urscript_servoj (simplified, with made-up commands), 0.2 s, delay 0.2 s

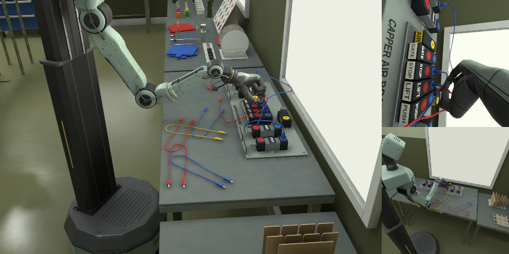R joints -22 21 98 6 -58 -64, 738 265 106, 73 -20 -66, 33 94 8, 0, tips 22 42 129, 26 66 131, 8 54 76, -14 52 67. Torso joints 601. Base. Camera 1178 -1266 906, -40 76 -51, 89 45 -4
servoj([-0.3890, 0.3699, 1.7080, 0.0984, -1.0091, -1.1205])
rq_move(255)
set_thumb([0.022, 0.042, 0.129])
set_index([0.026, 0.066, 0.131])
set_middle([0.008, 0.054, 0.076])
set_ring([-0.014, 0.052, 0.067])
set_torso([0.601])
set_base([0.000, 0.000, 0.0000])

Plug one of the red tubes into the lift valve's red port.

servoj([-0.3880, 0.3564, 1.6849, 0.1115, -0.9761, -1.1380])
set_thumb([0.023, 0.051, 0.125])
set_index([0.026, 0.057, 0.126])
set_ring([-0.014, 0.052, 0.068])
set_base([0.000, 0.000, -0.0001])
